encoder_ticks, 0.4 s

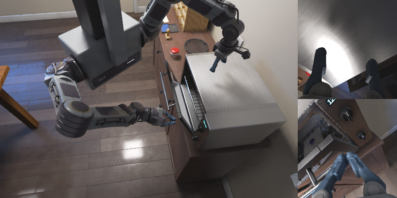R joints 111 17 43 121 -7 42 -42, 396 39 997, 60 65 -46, 56 -76 -33, 0. L joints 156 -3 -33 103 -28 -55 -7, 377 344 1122, 0 0 -100, 0 -100 0, 72. Torso joints 601. Base. Camera 606 -291 1712, -42 38 -82, 68 74 0
3310,2240,2539,3429,1963,2528,1565,0,3818,2011,1667,3216,1729,1424,1974,72,601,0,0,2048

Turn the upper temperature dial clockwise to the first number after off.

3094,2172,2437,3213,1472,2445,1158,0,3818,2011,1667,3215,1728,1424,1974,72,601,0,0,2048
